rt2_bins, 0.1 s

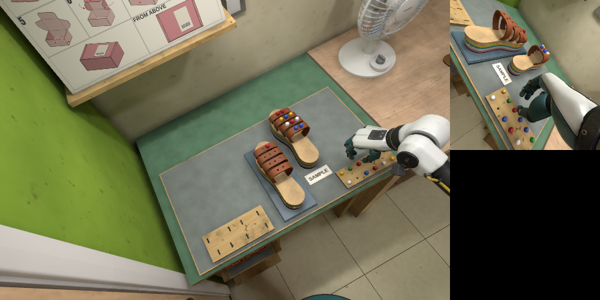R 484 -417 88, 0 0 -100, 95 32 0, 20, tips 15 29 124, 23 64 126, 6 64 125, -10 40 66, -22 39 59. Base. Camera 338 22 896, 47 -16 -87, -58 -79 -17

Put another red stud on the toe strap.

0 127 126 123 128 128 128 202 128 128 128 128 128 128 128 128 128 128 128 128 128 128 128 128 128 128
